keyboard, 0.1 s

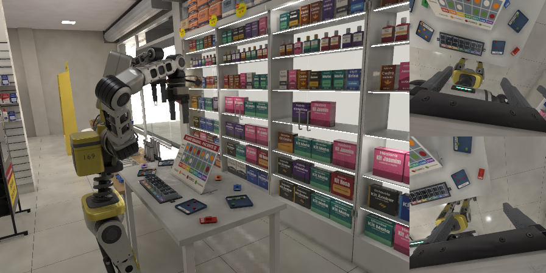R -106 148 1072, 0 100 0, 49 0 -87, 110. L -220 89 1334, 0 100 0, 49 0 -87, 110. Base. Camera 589, -1 20 98, 100 5 0

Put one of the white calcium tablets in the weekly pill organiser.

L> a1 f4 w5
